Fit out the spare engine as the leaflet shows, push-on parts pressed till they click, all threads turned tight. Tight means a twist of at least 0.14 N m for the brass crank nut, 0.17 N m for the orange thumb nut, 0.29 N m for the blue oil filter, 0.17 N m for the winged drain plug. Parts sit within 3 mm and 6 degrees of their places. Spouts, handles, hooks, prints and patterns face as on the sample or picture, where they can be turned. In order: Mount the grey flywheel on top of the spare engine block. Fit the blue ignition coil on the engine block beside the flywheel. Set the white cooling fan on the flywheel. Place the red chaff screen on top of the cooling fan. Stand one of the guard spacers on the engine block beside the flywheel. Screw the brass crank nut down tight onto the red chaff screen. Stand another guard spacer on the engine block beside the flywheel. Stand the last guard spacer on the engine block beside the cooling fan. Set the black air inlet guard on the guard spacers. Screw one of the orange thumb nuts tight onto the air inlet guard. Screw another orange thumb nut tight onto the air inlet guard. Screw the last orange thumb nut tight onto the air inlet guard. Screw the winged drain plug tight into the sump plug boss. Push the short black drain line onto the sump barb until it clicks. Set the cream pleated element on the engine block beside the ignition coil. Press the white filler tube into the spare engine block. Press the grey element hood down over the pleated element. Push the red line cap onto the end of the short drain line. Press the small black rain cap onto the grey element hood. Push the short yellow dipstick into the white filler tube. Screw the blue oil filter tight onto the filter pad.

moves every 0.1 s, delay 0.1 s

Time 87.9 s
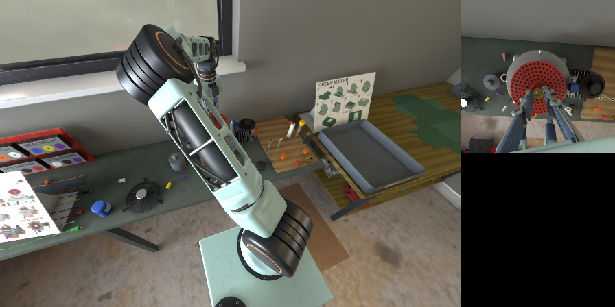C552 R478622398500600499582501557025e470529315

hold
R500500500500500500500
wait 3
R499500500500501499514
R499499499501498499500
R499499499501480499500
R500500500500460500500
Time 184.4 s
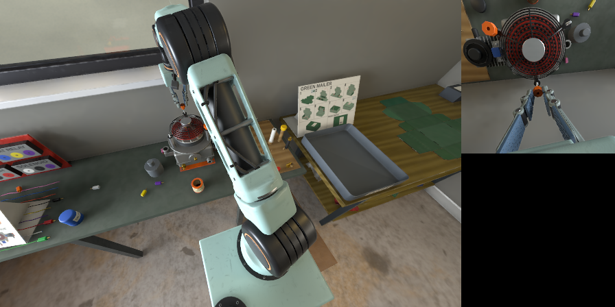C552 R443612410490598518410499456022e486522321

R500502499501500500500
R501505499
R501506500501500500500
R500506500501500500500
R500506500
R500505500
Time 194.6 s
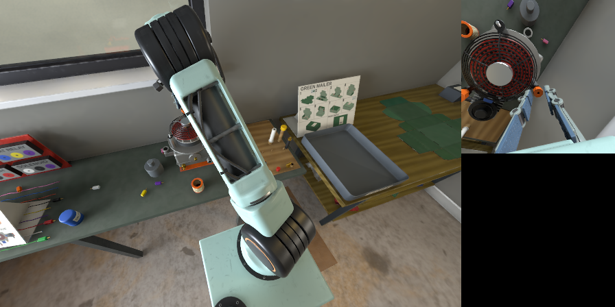C552 R443617409490598520407484533031e479523317

R501500500505449489500
R500500500504449489500
R500500500504449490500
R500500501505449490500
R501500500505450490500
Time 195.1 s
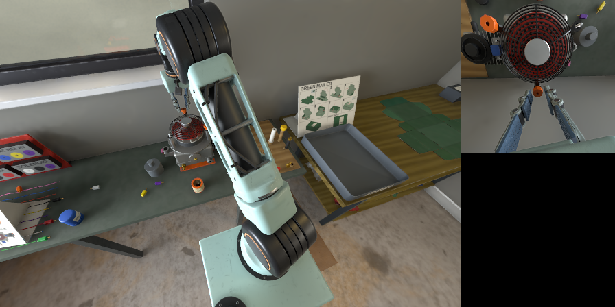C552 R443617409490598519419504441031e486522320

R500500500505450489500
R500501500505449489500
R500502500505449490500
R500502500504449490500
R500502501505449489500
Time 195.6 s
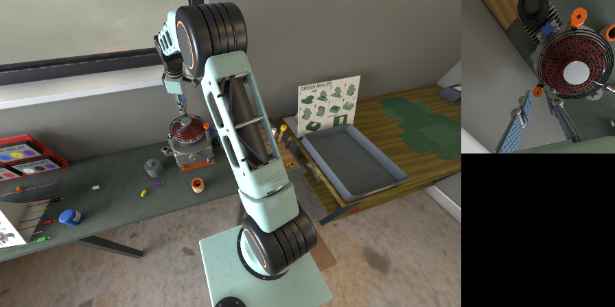C552 R443617409491598520503520402031e492521323

R500502501505449489500
R500502500504456491489
R500501500501494499500
R500500500497533507500
R500500499495551510500e486499492
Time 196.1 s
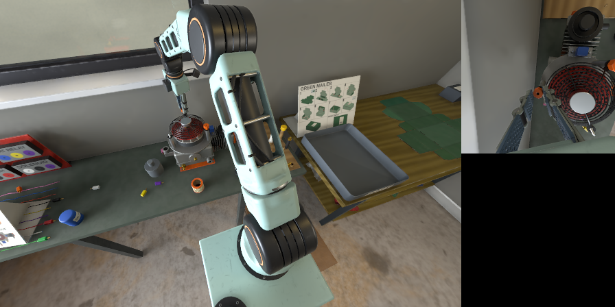C552 R443618410491598520544522413025e495522325

R500500499494555511500
R499500499495554511494
R499500499495554512500
R499500499494555512500
R499500500494555512500
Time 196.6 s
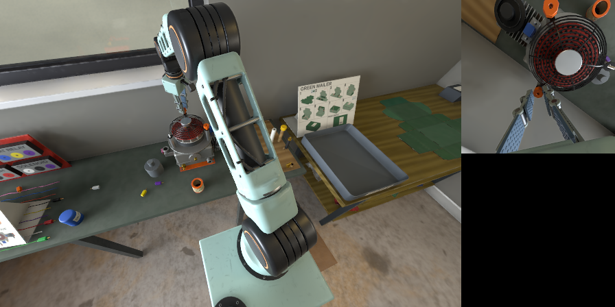C552 R443618410491597520454514412024e489522322

R499500500494554512500
R499500500495553512500
R499501500495555512500
R499501500495554512500
R500501500495554513500
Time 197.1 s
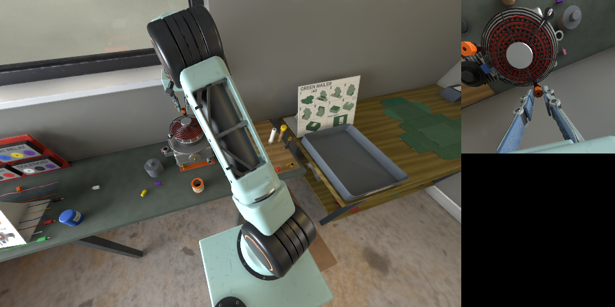C552 R443618410492598520400493494023e483523319

R500501500495555513500
R500501500495555512500e487504493
R500501500495554512500
R500501500495554512500
R500501500495554512500
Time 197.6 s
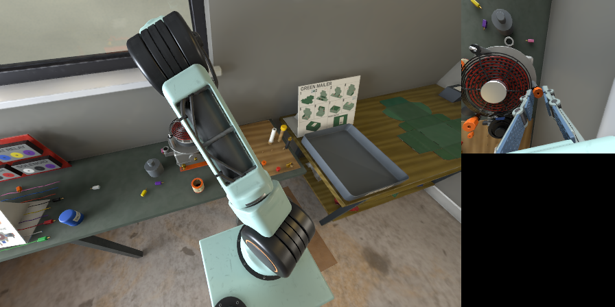C552 R443618410491598519447479582024e476525316

R500501499495554512500
R500501499495554511500
R500501499495555511500
R500501499495551510500
R500502499496531507500
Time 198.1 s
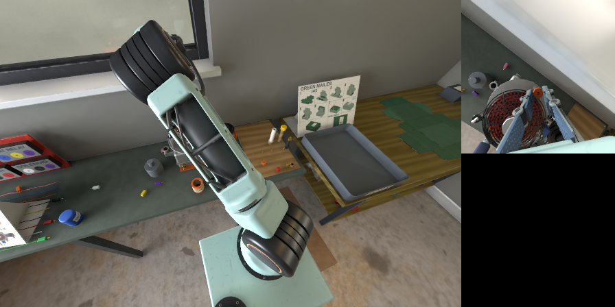C552 R443617410490597521554487583023e469527313

hold
R500502499498502500500
R500502498499500500500
hold
R500502498499499500500
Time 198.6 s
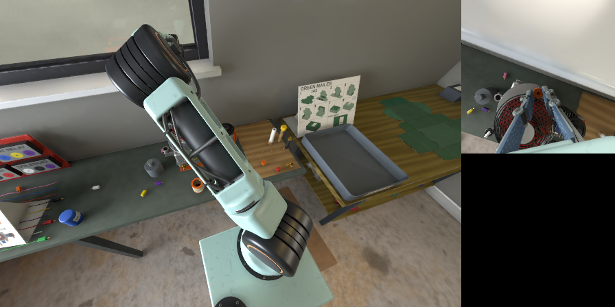C552 R443617410490597521562489578023e469528312

hold
R500500500500500500500
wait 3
R500501499499500500510
R500502498499498500508
R500501498501480496500
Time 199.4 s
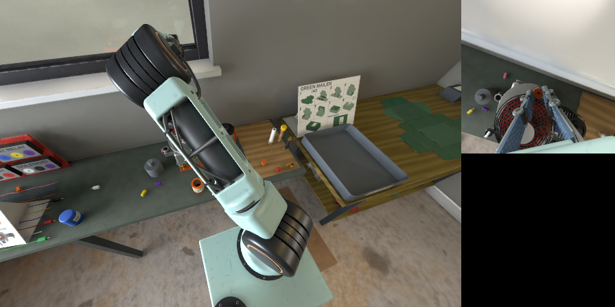C552 R443617410490597521562490578023e469528313

R501498500504460491500
R501497501505450490500
R500498500505449490500
R500499500505449489500
R500499499505449489500
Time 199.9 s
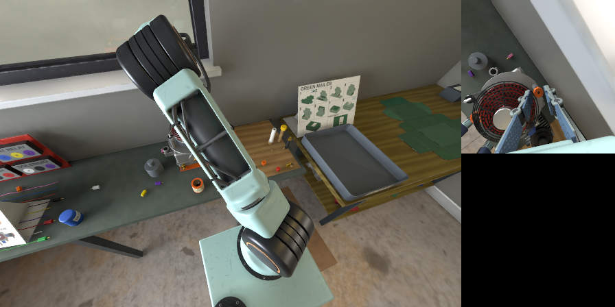C552 R443617409490597520497480598031e474525314

R500499500505450490500
R501499500504450490500
R501500500504449489500
R500501500505449489500
R500500500505449490500
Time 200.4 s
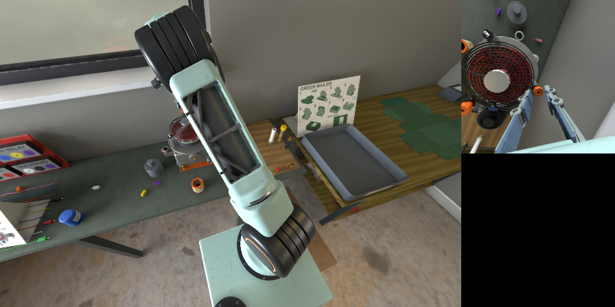C552 R443617409490598519416482550031e480523317

R500500500505449490500
R500500501505449490500
R500500500505449489500
R500500500505448489500
R500500500505449489500e507500504
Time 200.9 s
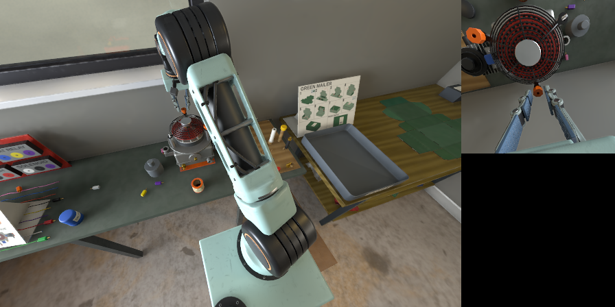C552 R443617409491598520409500458031e486522320

R501500500505450490500
R500500500504450490500
R501501501504449489500
R500502501505448489500
R499503500505449490500
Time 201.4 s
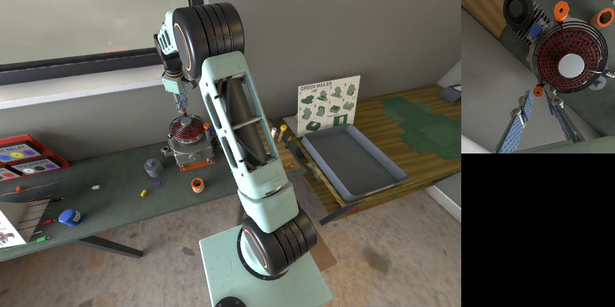C552 R443616410491598519485518403031e491522323

R500502500505450490500
R500502500505450490500
R500502500504456491489
R500501500501493498500
R500500500497532506500
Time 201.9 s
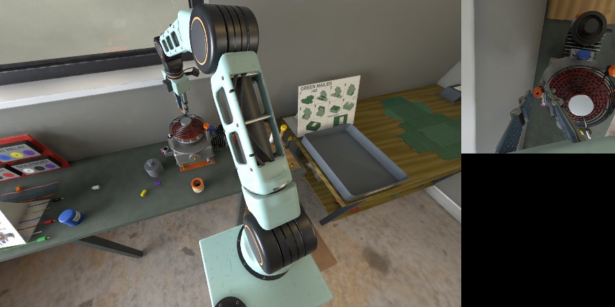C552 R443618410491598520572520433026e496522327

R500500499495551511500
R500499499495554512500
R500499499494555512495
R500499499494554511500
R500499499494555511500
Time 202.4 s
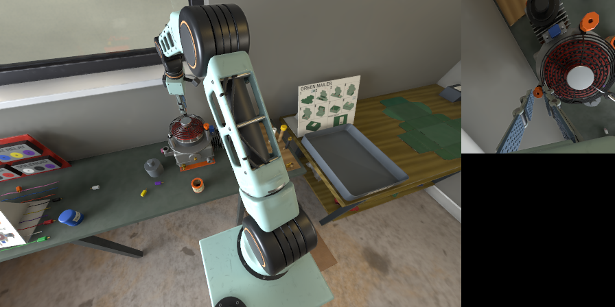C552 R443618410491598520495519402024e492522324

R500500499495554511500e485500492
R500500499495554511500
R500500499494554511500
R500500499494555512500
R500501499494555512500
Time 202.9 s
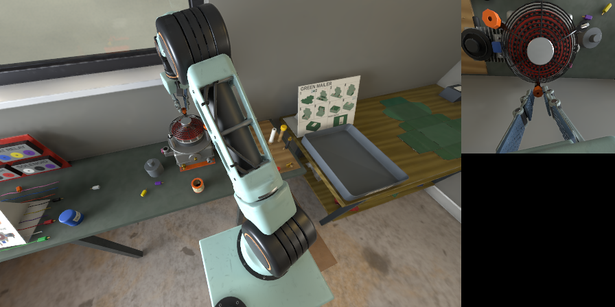C552 R443618410491598520411501454023e485522320

R500500499495553512500
R500500499495554512500
R500500499495554512500
R500500499495555513500
R500500499495555513500
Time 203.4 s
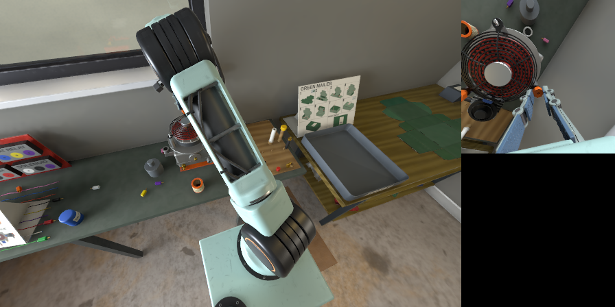C552 R443618410491598519416482552024e479524318

R499500499495554512500
R499500499495555512500
R499500499495554512500
R499500499495553512500
R499501499495550510500e486507494
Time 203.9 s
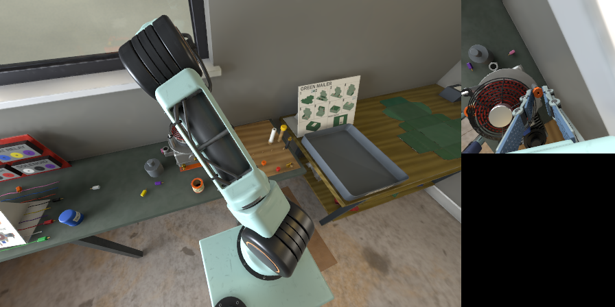C552 R443618410490597520506481598024e473526315

R499501499497532506500
hold
R499501499499501501500
hold
R499501499499500501510
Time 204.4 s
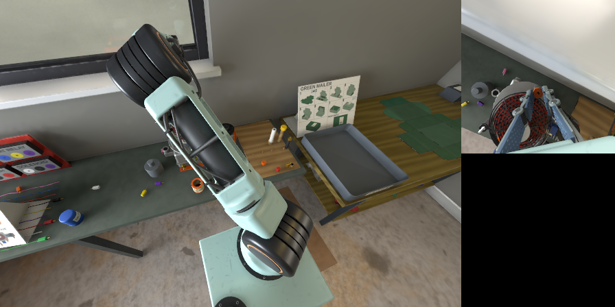C552 R443618410491597521553487584023e469528313

R499501499499501501508
R500501499499497500500
R501499501502479496500
R501498501504460492500
R501498500505451490500
